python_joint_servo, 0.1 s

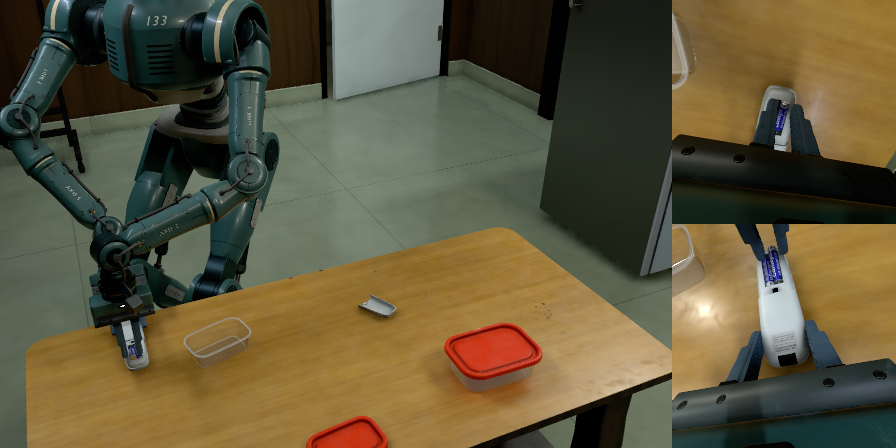R joints 62 -3 -127 67 2 -30 -82, 452 127 517, 50 50 -70, 71 -71 0, 49. L joints 39 19 -51 64 33 -80 -102, 531 200 539, 11 11 -99, 72 -70 0, 16. Torso joints 248. Base. Camera 1299 964 1385, -80 -34 -50, -38 92 -2
right.servo_j([1.076, -0.050, -2.224, 1.173, 0.043, -0.530, -1.424])
right.gripper.move(0.049)
left.servo_j([0.686, 0.338, -0.884, 1.113, 0.570, -1.395, -1.782])
left.gripper.move(0.016)
torso.move(0.248)
base.move(0.000, 0.000, 0.000)

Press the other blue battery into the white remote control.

right.gripper.move(0.039)
left.servo_j([0.708, 0.342, -0.849, 1.082, 0.647, -1.420, -1.844])
left.gripper.move(0.013)
